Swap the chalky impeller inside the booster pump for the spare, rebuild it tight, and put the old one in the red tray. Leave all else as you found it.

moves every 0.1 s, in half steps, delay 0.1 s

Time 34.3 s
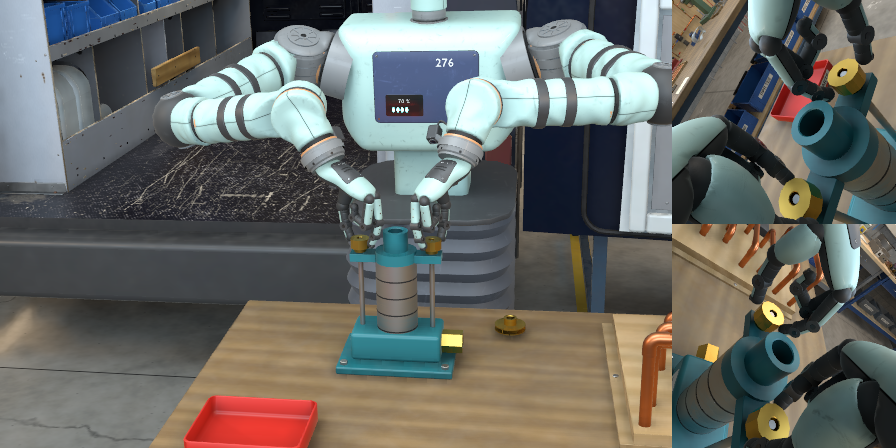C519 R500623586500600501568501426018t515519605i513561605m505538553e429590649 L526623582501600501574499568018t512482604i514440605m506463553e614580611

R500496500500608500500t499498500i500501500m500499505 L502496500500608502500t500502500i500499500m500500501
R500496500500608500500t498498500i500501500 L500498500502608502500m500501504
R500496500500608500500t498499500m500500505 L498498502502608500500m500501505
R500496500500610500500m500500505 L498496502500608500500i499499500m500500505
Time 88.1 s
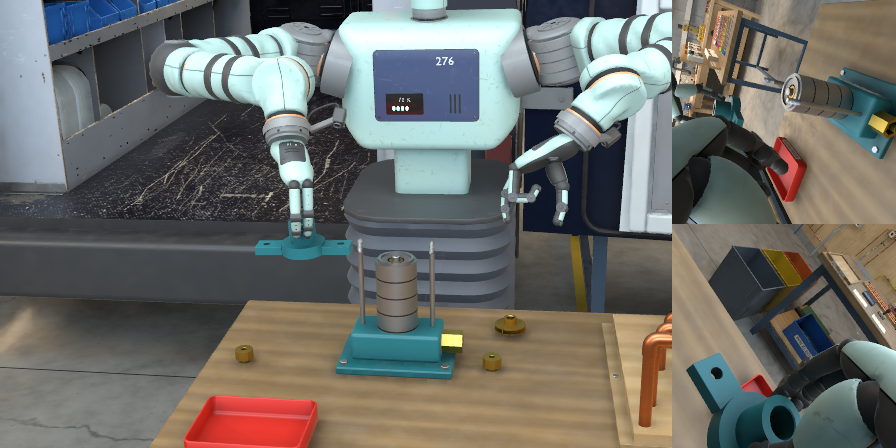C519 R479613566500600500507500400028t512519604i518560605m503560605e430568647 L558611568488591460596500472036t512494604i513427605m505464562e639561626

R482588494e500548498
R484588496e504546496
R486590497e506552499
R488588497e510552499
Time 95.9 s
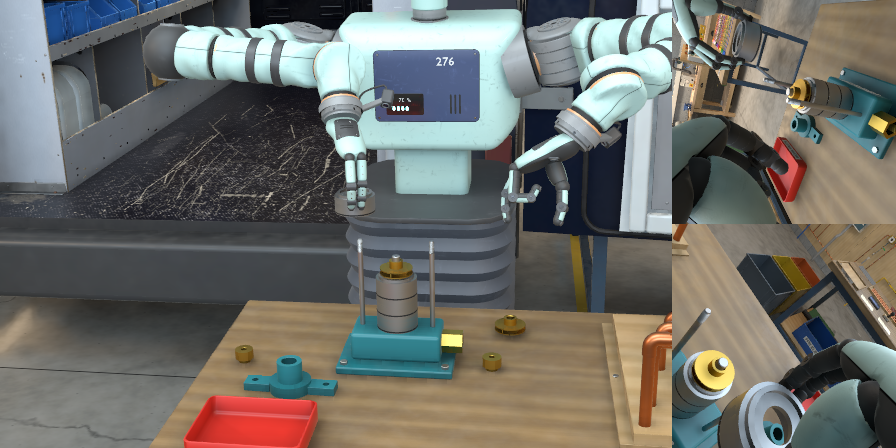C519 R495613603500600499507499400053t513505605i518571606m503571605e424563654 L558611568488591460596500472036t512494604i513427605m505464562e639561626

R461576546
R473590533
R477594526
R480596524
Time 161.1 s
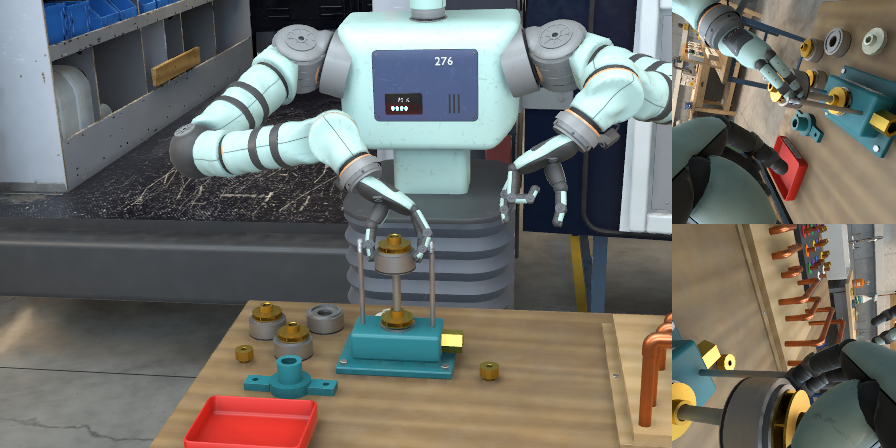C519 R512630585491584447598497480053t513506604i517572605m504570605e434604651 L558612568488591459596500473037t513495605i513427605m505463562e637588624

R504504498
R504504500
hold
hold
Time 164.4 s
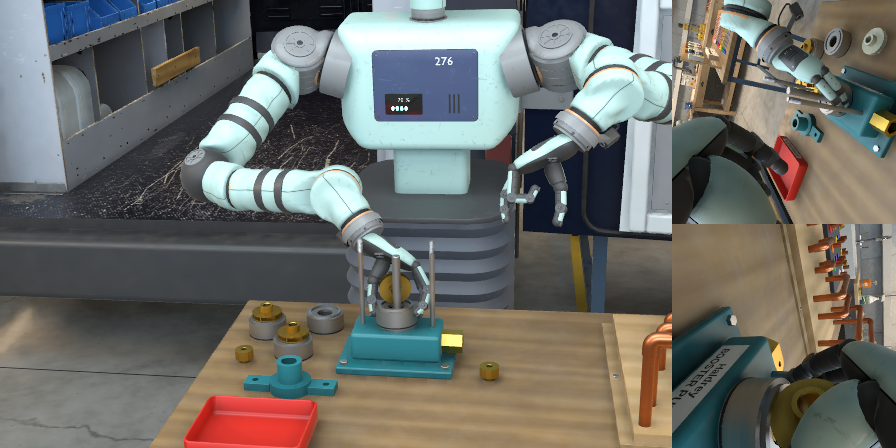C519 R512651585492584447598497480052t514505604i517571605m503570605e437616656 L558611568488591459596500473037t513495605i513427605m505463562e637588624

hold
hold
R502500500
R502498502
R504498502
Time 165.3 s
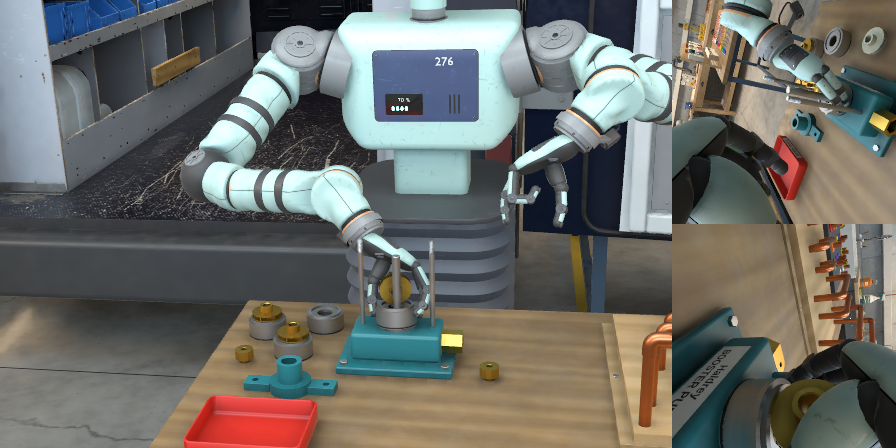C519 R512651585491584447598497480052t513506604i516571605m503570605e437616656 L558612568488591459596500473037t513495605i513427605m505463562e637588624

hold
hold
R502496502500500500500
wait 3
R502498502502498502500t500515499i501492500m501497499
R502498502502496504500t500504500i500498500m500499500
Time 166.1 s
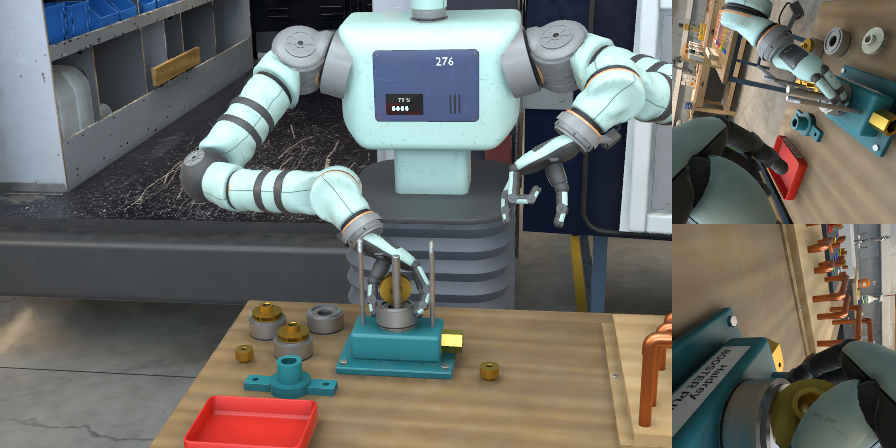C519 R512651585492584446598497480052t513506604i517571605m503570605e436617657 L558612568488591459596500473037t513495605i513427605m505463562e637588624

R502500502502490504500t500499500i500501500m500501500
R502498504500486502500t500499500i500501500m500502500
R500492516494486501500t500498500i500502500m500503500
R501484530490488503500t500498500i500502500m500503500
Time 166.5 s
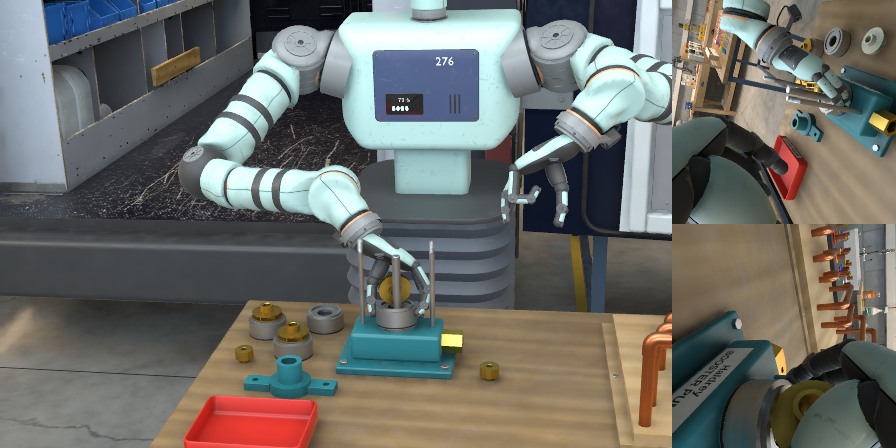C519 R513651585495584445599498488056t513503604i517573605m502571605e435615657 L559612568488591459596500473037t513495605i513427605m505463562e637588624

R498482540487490505500t500497500i500503500m500504500
R498484542490492503500
R498486538t500499500m501503500
R498488538t500501500
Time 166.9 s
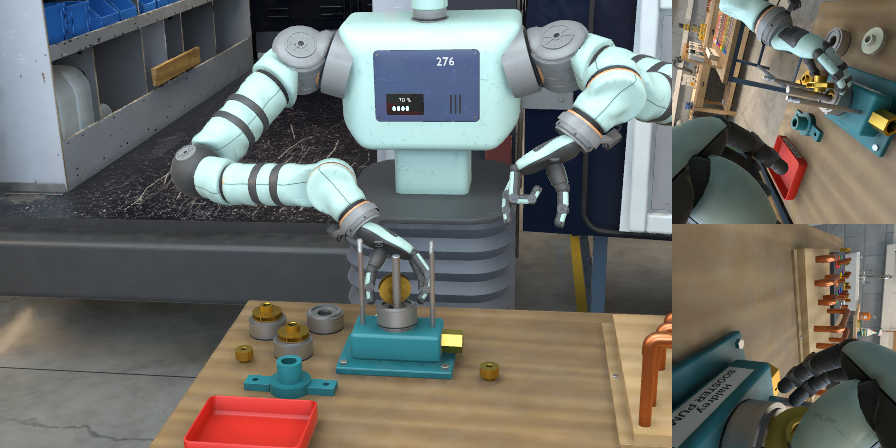C519 R513648592497579439600500495062t513501604i517576605m502575605e431615660 L559612568488591459596500473037t513495605i513427605m505463562e638588624

R498488538500500500500i501501500
R496486536
R481480530
R461472524
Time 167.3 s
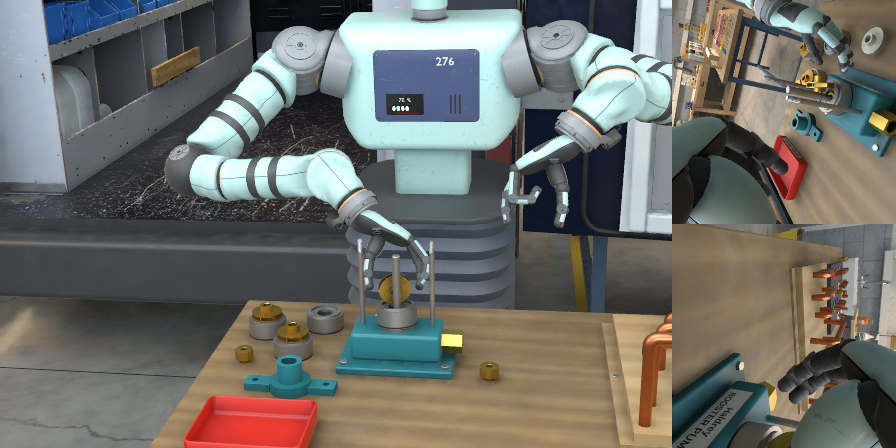C519 R512645601497579438600500495063t513501604i518577605m503577605e426615665 L559612568488591459596500473037t513495605i513427605m505463562e637588624

R441462524
R427452529
R419446526506502501500
R416444516512502499500
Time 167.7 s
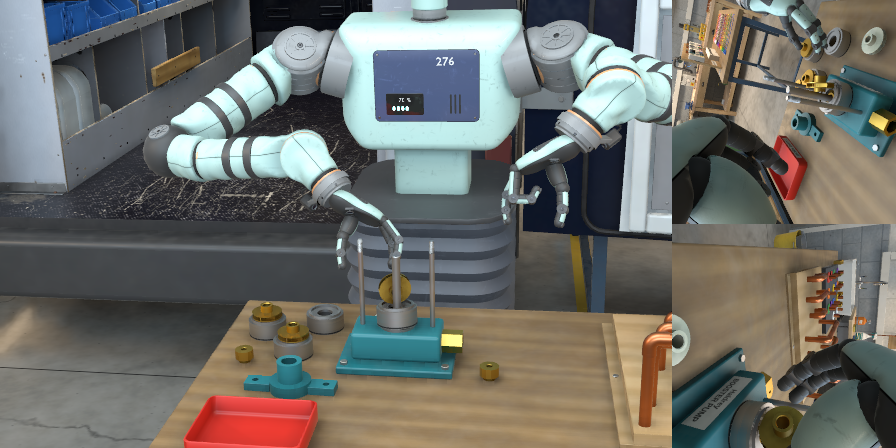C519 R500638606497579438600500495063t513501604i518577605m503577605e417607671 L559612568488591459596500473037t513495605i513427605m505463562e637588624

R420442492514502499500e463426529
R425442468514504499500
R431444449512504499500
R438444438512504499500
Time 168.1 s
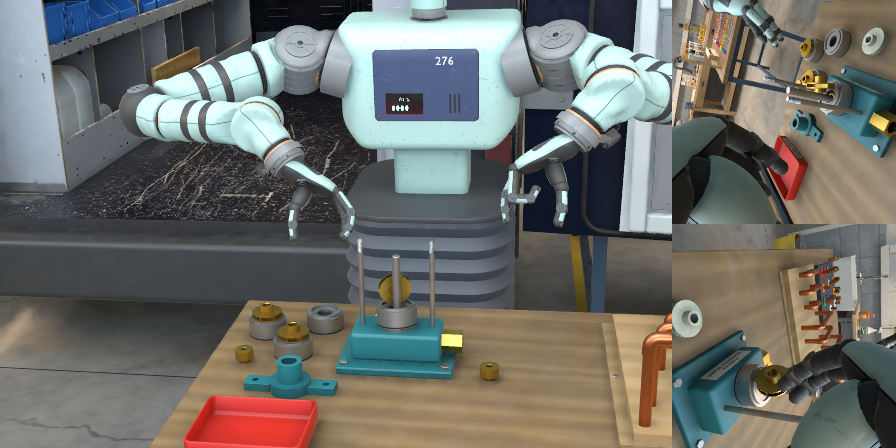C519 R482626604496584446600500493063t513501604i518577605m503577605e408590677 L558612568488591459596500473037t513495605i513427605m505463562e637588624

R442446434512504499500
R446450440512502499500
R456458454510502499500
R469470467506502501500
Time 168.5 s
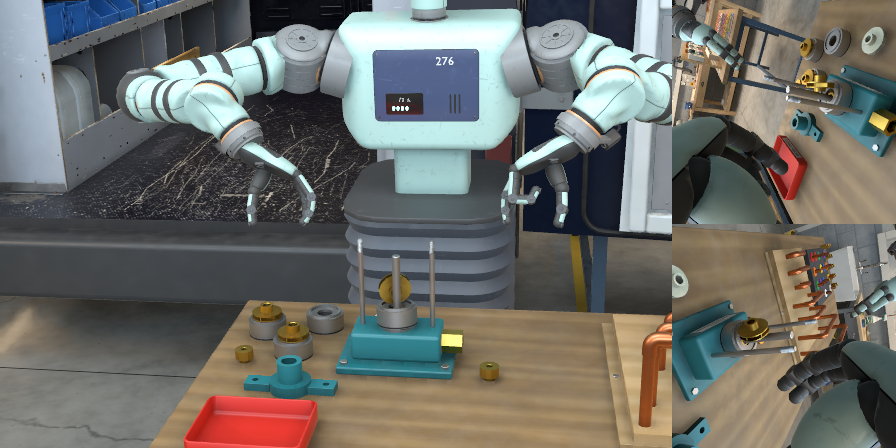C519 R468614589496590456600500491063t513501604i518577605m503577605e411582670 L558612567488591459596500473037t513495605i513427605m505463562e637588624

R485482485502502500500
R496492498
hold
hold
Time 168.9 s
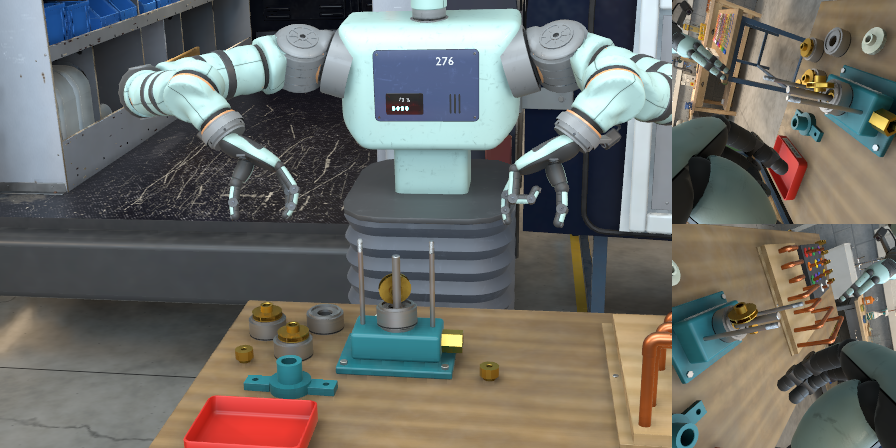C519 R465611586496591458600500490063t513501604i518577605m503577605e412581668 L558612568488591459596500473037t513495605i513427605m505463562e637588624

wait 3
R500498502
hold
R502498502
hold
hold
L490504521496496500500
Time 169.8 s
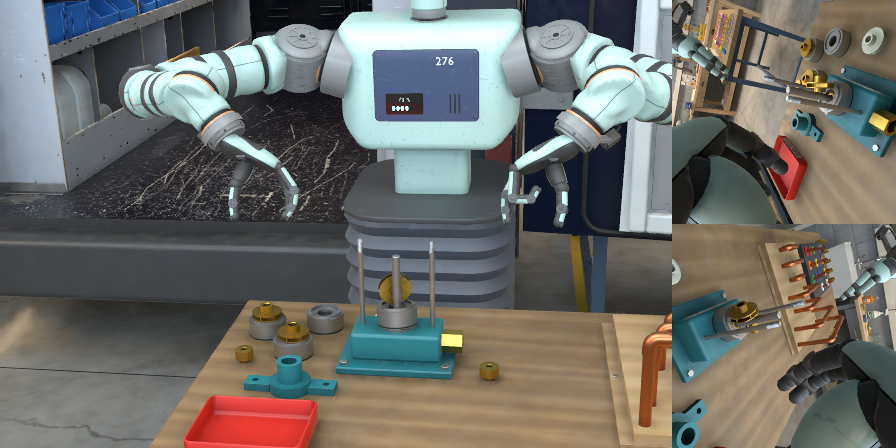C519 R465612585496591458600500490063t513501604i518577605m503577605e412582668 L558612568488591459596500473037t513495605i513427605m505463562e637588624

L478510544492492499500
L468514561488490501500
L463516571484486502500
L461518574484486502500
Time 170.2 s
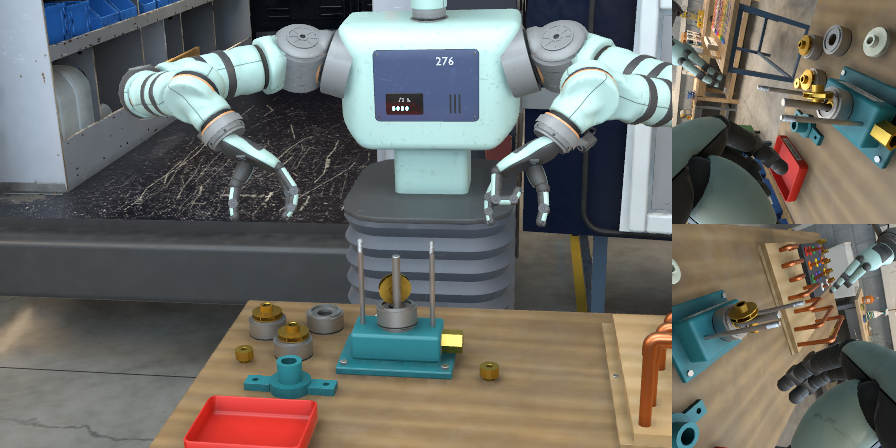C519 R465612585496591458600500490063t513501604i518577605m503577605e412582668 L553615577492587452598498480037t513495605i513427605m505463562e640589626

L459520574486488503500
L455520570486486503500
L450522563484486500500
L442522557484486500500
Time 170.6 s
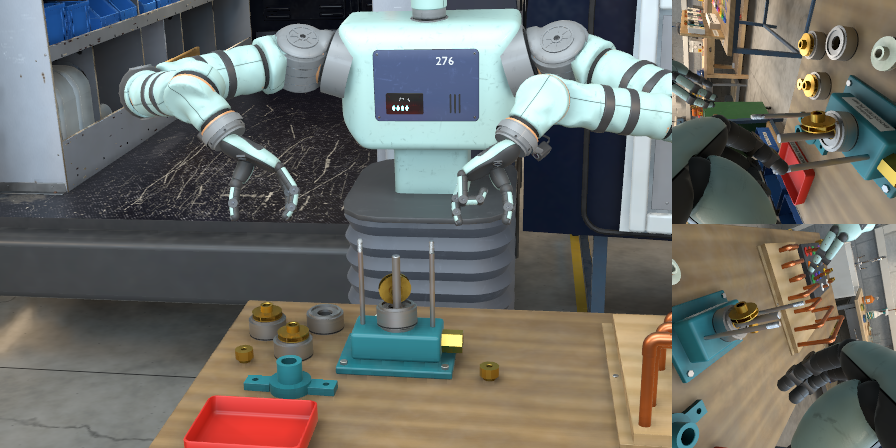C519 R465612586496591458600500490063t513501604i518577605m503577605e412582668 L543620593496581441600498491037t513495605i513427605m505463562e639594627

L435522550486486503500e424566476
L430522539486486503500
L426522533484486502500
L425524527484486502500
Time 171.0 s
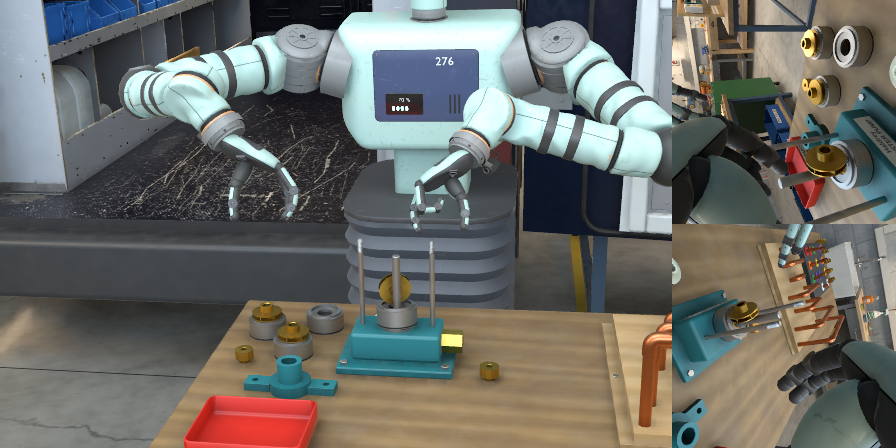C519 R465612585496591458600500490063t513501604i518577605m503577605e412582668 L528625602502573432600498502037t513495605i513427605m505463562e623607622

L428528519486488501500
L440534496490492501500
L457540472
L480536460
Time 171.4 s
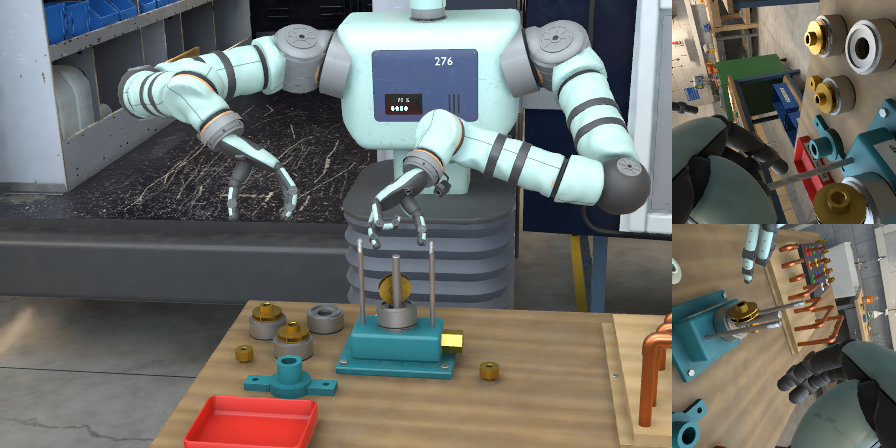C519 R464612586496591458600500490063t513501604i518577605m503577605e412582668 L513632603508567426599500510037t513495605i513427605m505463562e604618622

L498526460
L506512477
L505502494
hold
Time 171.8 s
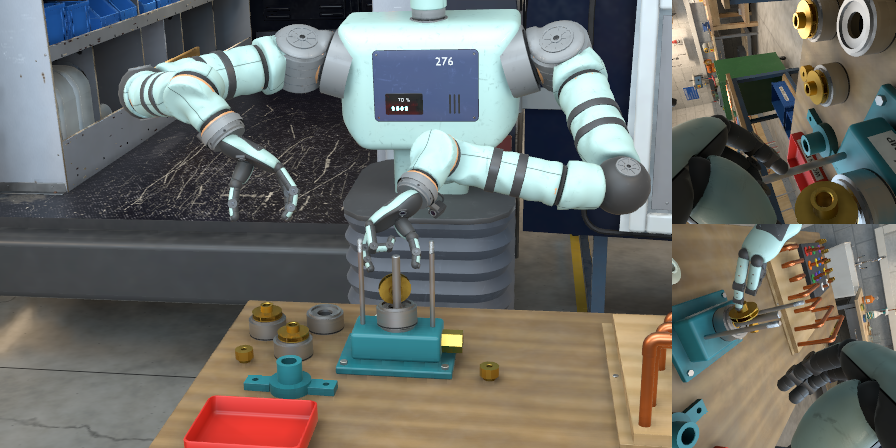C519 R465612585496591458600500490063t513501604i518577605m503577605e412582668 L512637596507567426600500510037t513495605i513427605m505463562e603618621

hold
L503504492500498500500
L504514484500496500500
L504516482
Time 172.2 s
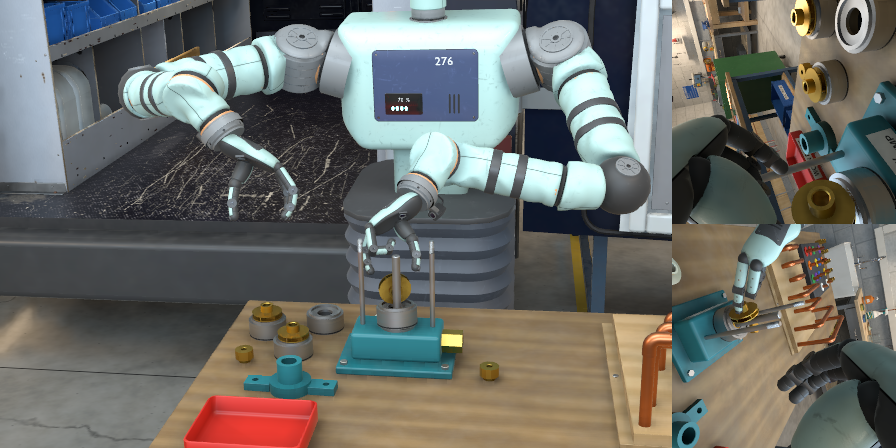C519 R465612586496591458600500490063t513501604i518577605m503577605e412582668 L512639595508567426599500511037t513495605i513427605m505463562e603618622

L504514480
L504514482
L503512486
L503506492
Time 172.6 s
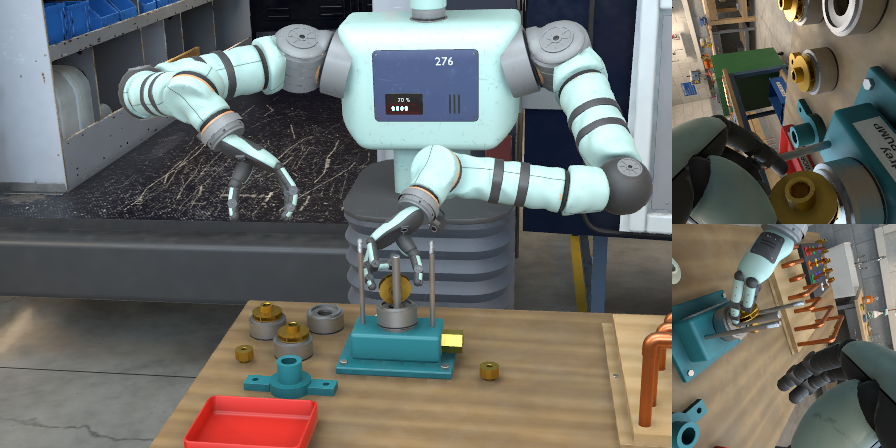C519 R465612585496591458600500490063t513501604i518577605m503577605e412582668 L512643590509567426599500512037t513495605i513427605m505463562e604618622

hold
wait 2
Lt500495500i500506500
Lt500489500i500511500
Lt500489500i500512500
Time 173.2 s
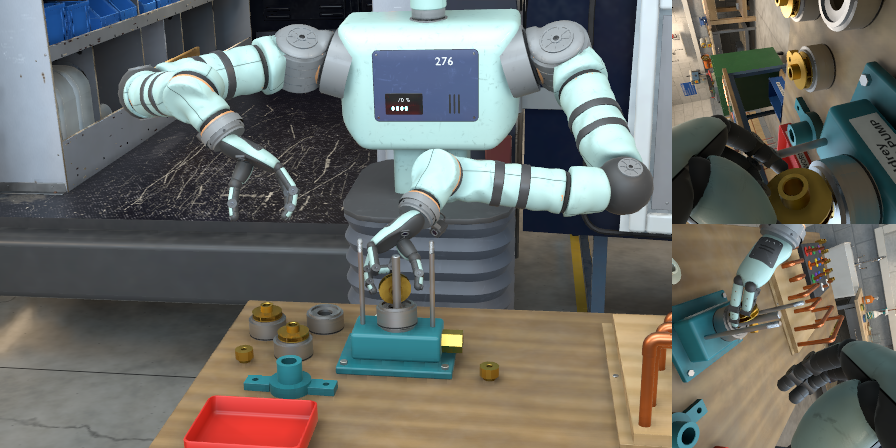C519 R465612585496591458600500490063t513501604i518577605m503577605e412582668 L512643589509567426599500512036t513494605i513428605m505463562e605618622

Lt500489500i500507500
Lt500498500i500503500
Lt500491499i501511498m500500498
Lt501484497i502518496m500500497
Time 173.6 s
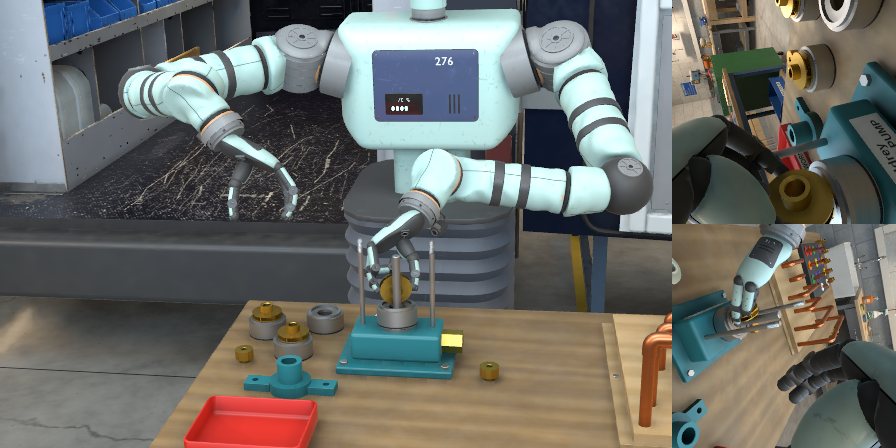C519 R465612585496591458600500490063t513501604i518577605m503577605e412582668 L512643589509567426599500511026t513488605i512434606m505463562e605618622

Lt501483497i502519496
Lt501480495i502520495m500500497
Lm500500497
L502494504t501480496
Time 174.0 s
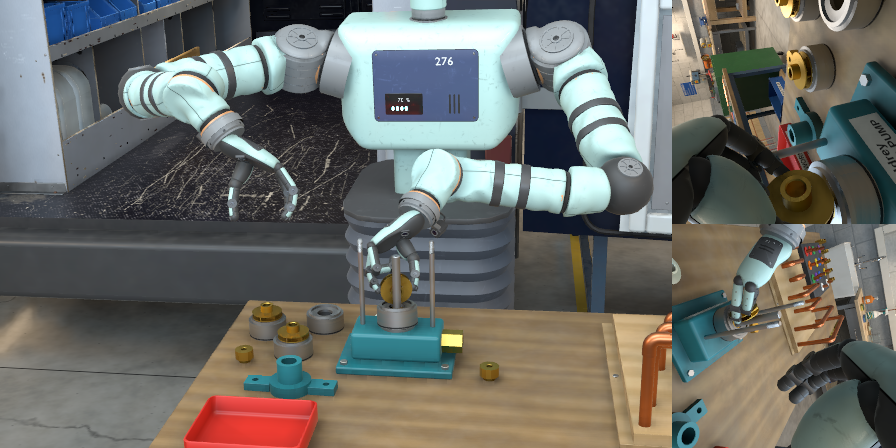C519 R465612585496591458600500490063t513501604i518577605m503577605e412582668 L512643589509567426599500511025t513487605i512436605m505463559e605618622

L502480518m500500497
L503466530502500500500
L506456525508500499500e495480487
L505452513516502500500m500500498
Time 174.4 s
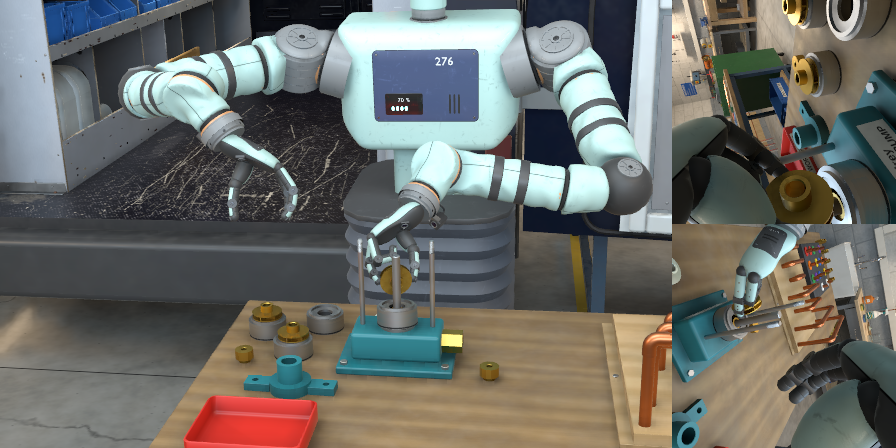C519 R465612585496591458600500490063t513501604i518577605m503577605e412582668 L512640593508567426599500511025t513487604i512436605m505463556e604618622

L506460503526502501500
L504468498532502501500
L504470496534502501500m500499499
L504470496536502502500
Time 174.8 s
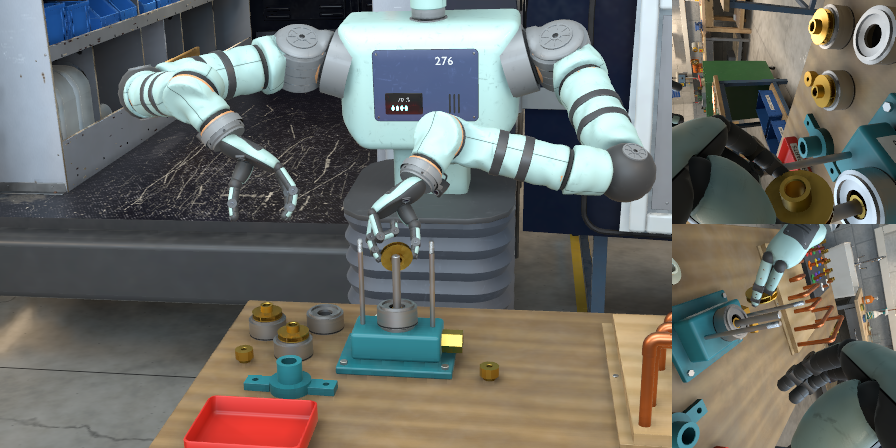C519 R465612585496591458600500490063t513501604i518577605m503577605e412582668 L513632594507579440600498510025t513487604i512436605m505463554e604611618

L504470498536502504500
L504472498534502503500
L504472496534502501500
L504472496536504502500
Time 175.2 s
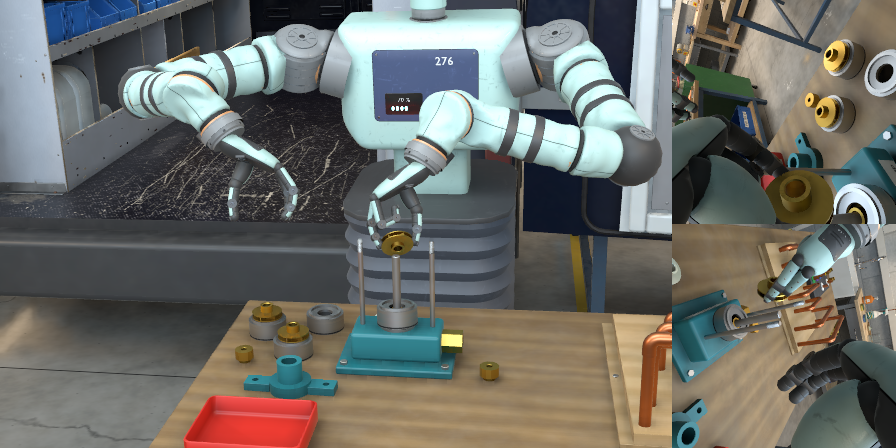C519 R465612585496591458600500490063t513501604i518577605m503577605e412582668 L513627594505593463600498508025t513487604i512436605m505462553e605603614

L504470496536502502500
L504472496534502501500
L503474494534502503500
L503474490534502503500
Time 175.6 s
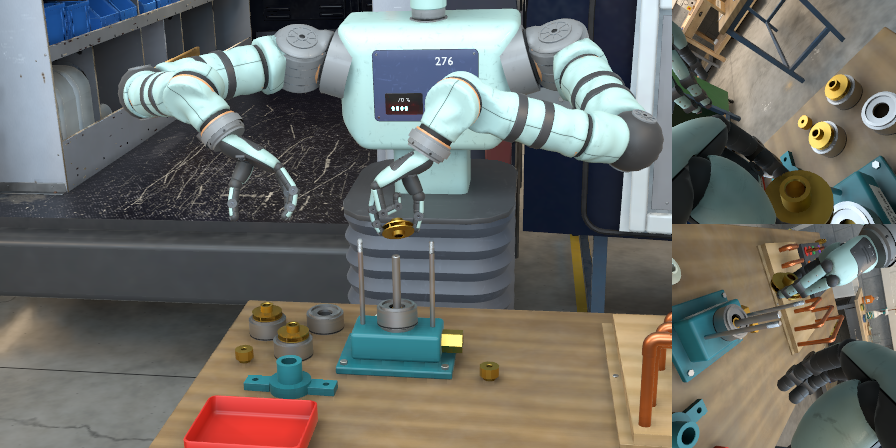C519 R465612585496591458600500490063t513501604i518577605m503577605e412582668 L514621594503600493600497504025t513487604i512436605m505462553e603596612

L503478486534502501500
L502482482534502501500
L498488478534504501500
L498492476534504501500
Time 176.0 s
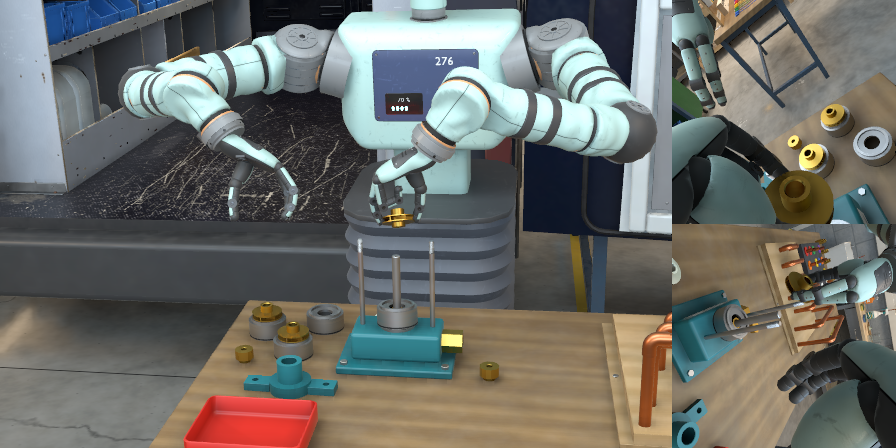C519 R465612585496591458600500490063t513501604i518577605m503577605e412582668 L514617590502598520600498502025t513487604i512436605m505462553e598593610

L498496476534502501500t500480496m500500499
L498500476534502503500
L498508478532502503500
L500516480526500501500
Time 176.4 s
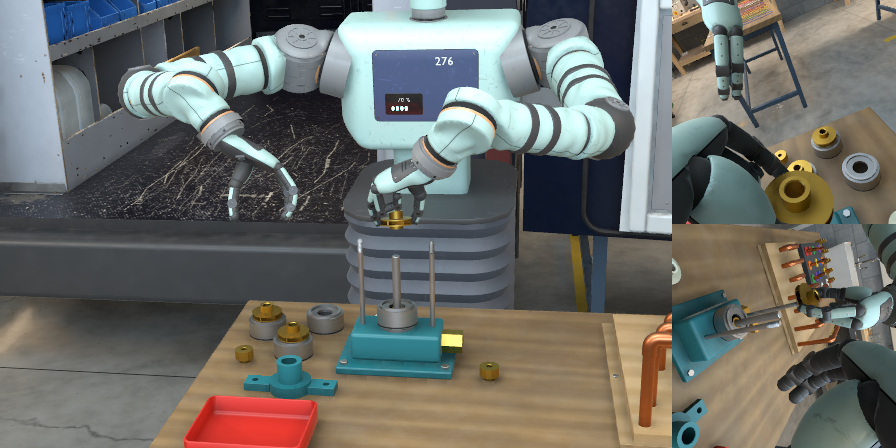C519 R465612585496591458600500490063t513501604i518577605m503577605e412581668 L513616586501590543600499499025t512487604i512436605m505462553e591591610

L501530488514500499500
L502536498
L502522502
L504506502
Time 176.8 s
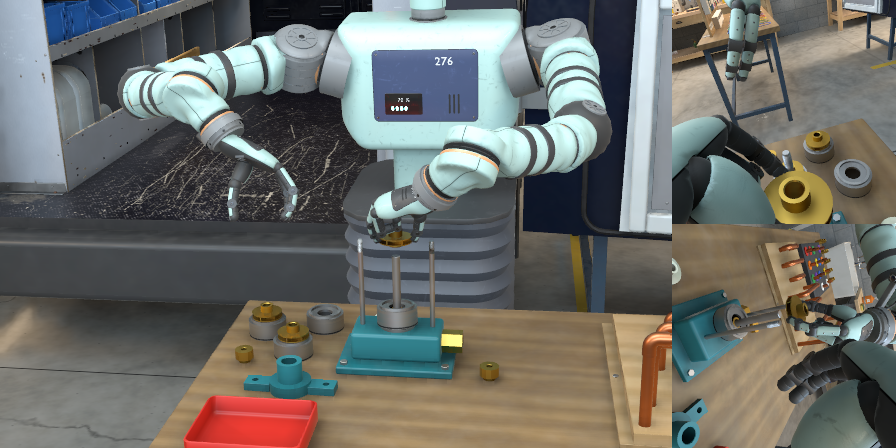C519 R464612585496591458600500490063t513501604i518577605m503577605e412581669 L512623583501584554600500498025t512487604i512436605m505462552e584593611

hold
hold
L502500504506500501500
L502504504512500501500
